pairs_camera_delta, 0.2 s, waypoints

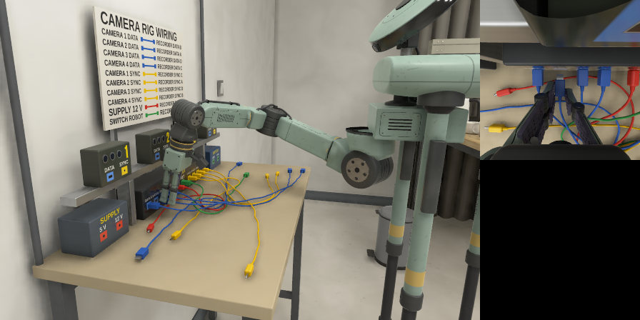R -200 104 976, -25 92 29, 26 -23 94, 17. Base. Camera 381, 0 -97 -23

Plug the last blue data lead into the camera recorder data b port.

position x=-9 y=-1 z=+3 rotation rx=+0.0 ry=+0.0 rz=+0.2 grip=-17
